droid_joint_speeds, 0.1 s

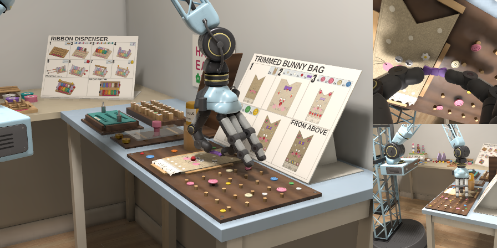R joints -1 37 -21 114 21 32 46, 634 -173 41, 0 -2 -100, 16 -99 2, 31, tips 0 -29 158, 30 113 166, 0 26 160, -30 115 165. Torso joints 476. Base. Camera -202 -1001 426, 64 72 -26, 75 -66 0

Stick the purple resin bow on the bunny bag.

[-0.27, 0.15, -0.09, -0.19, 0.14, 0.08, 0.57, 0.82, 0.000, 0.000, 0.000, 0.000, 0.000, 0.000, 0.000, 0.000, 0.000, 0.000, 0.000, 0.000, 0.000, 0.000, 0.000, 0.00]
